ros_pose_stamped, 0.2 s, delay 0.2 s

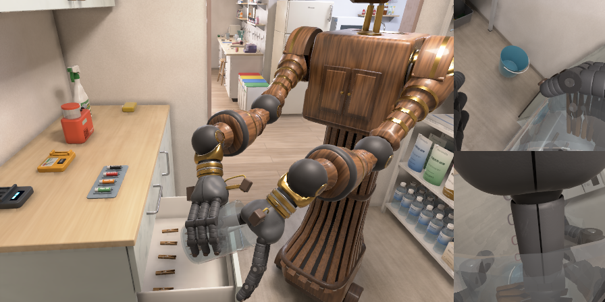R 849 9 472, 49 53 -70, 75 15 64, 71, tips 0 -47 144, 23 42 146, 0 41 146, -23 42 147. L 863 43 468, 68 -34 -64, -13 -93 35, 126, tips 0 76 145, 23 -74 147, 0 -74 147, -23 -74 147. Camera 1178 305 922, -69 -56 -46, -64 77 2
right_pose: {position: {x: 0.8495, y: 0.0090, z: 0.4716}, orientation: {x: 0.526, y: 0.756, z: 0.385, w: 0.054}}
right_gripper: {position: 0.0705}
right_thumb: {thumb_x: 0.0000, thumb_y: -0.0468, thumb_z: 0.1443}
right_index: {index_x: 0.0230, index_y: 0.0415, index_z: 0.1461}
right_middle: {middle_x: 0.0000, middle_y: 0.0415, middle_z: 0.1462}
right_ring: {ring_x: -0.0230, ring_y: 0.0421, ring_z: 0.1467}
left_pose: {position: {x: 0.8627, y: 0.0434, z: 0.4680}, orientation: {x: 0.907, y: 0.007, z: 0.375, w: 0.193}}
left_gripper: {position: 0.1261}
left_thumb: {thumb_x: 0.0000, thumb_y: 0.0764, thumb_z: 0.1448}
left_index: {index_x: 0.0230, index_y: -0.0741, index_z: 0.1465}
left_middle: {middle_x: 0.0000, middle_y: -0.0741, middle_z: 0.1465}
left_ring: {ring_x: -0.0230, ring_y: -0.0741, ring_z: 0.1465}

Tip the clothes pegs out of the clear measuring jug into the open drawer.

right_pose: {position: {x: 0.8494, y: 0.0086, z: 0.4747}, orientation: {x: 0.528, y: 0.755, z: 0.384, w: 0.060}}
right_gripper: {position: 0.0555}
right_thumb: {thumb_x: 0.0000, thumb_y: -0.0265, thumb_z: 0.1427}
right_index: {index_x: 0.0230, index_y: 0.0288, index_z: 0.1458}
right_middle: {middle_x: 0.0000, middle_y: 0.0295, middle_z: 0.1446}
right_ring: {ring_x: -0.0230, ring_y: 0.0294, ring_z: 0.1454}
left_pose: {position: {x: 0.8587, y: 0.0535, z: 0.4681}, orientation: {x: 0.909, y: 0.010, z: 0.375, w: 0.183}}
left_gripper: {position: 0.1182}
left_thumb: {thumb_x: 0.0000, thumb_y: 0.0625, thumb_z: 0.1496}
